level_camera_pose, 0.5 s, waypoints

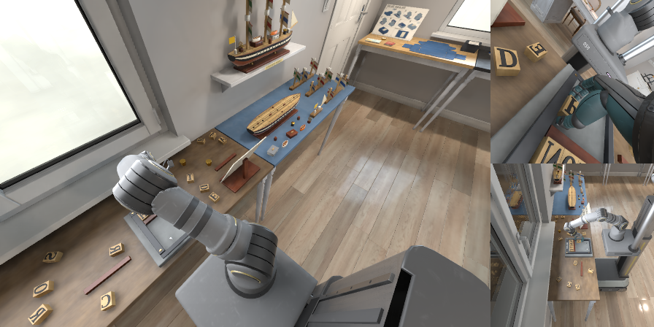R -255 662 347, -1 100 -1, 75 0 -66, 43, tips 13 11 105, 17 68 105, 3 67 106. Base. Head -48 50. Camera 698, 0 76 65, 100 0 0
R436666337499600499575500434043t500500500i500500500m500500500 B500500500 E500500

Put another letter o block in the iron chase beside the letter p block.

R431657333500600500589500454048t500498500i500502500m500503500
